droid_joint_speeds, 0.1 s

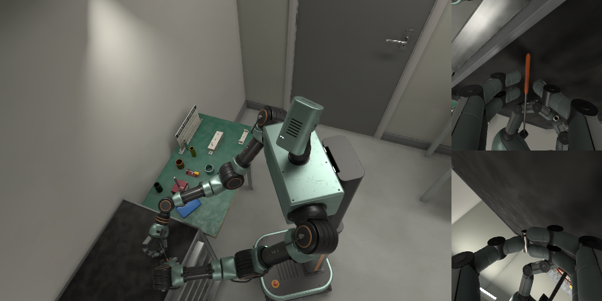R joints 34 -11 51 48 -53 144, 699 36 207, 48 73 -48, -71 0 -71, 2, tips 0 -11 130, 12 8 131, -12 8 131. L joints 36 -5 64 23 -91 -160, 630 86 198, 12 -47 -88, 97 25 0, 15, tips 0 17 146, 12 -15 147, -12 -16 147. Torso joints 868. Base. Camera 292 513 1533, -1 -58 -81, -98 18 -12

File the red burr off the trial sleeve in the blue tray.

[0.01, 0.00, -0.01, 0.01, 0.00, -0.01, 1.00, 0.000, 0.000, 0.000, 0.000, 0.000, 0.000, 0.000, 0.000, 0.000, 0.01, 0.00, -0.01, 0.00, 0.00, 0.00, 0.88, 0.000, 0.000, 0.000, 0.000, 0.000, 0.000, 0.000, 0.000, 0.000, 0.000, 0.000, 0.000, 0.00]
